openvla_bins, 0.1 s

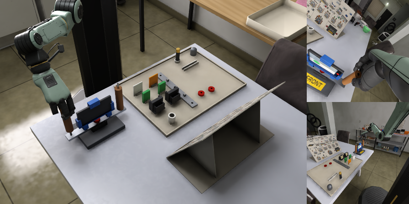R -318 31 1129, -3 70 71, 62 57 -54, 20, tips 20 35 148, 31 75 150, 8 73 150, -14 52 68. Base. Camera 1778, 1 -70 -71

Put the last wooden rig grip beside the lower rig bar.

128 133 133 128 128 128 11 128 128 128 128 128 128 128 128 128 128 128 128 128 128 128
